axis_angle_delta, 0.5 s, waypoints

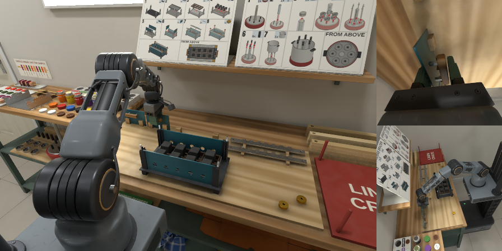R 627 173 69, 3 0 -100, -100 -1 -3, 36. Base. Camera -120 -298 560, 79 32 -52, 36 -93 -3

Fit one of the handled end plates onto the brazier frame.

position: -0.1 0.0 1.0; gripper: 2.0
base: 0.0 0.0 0.0
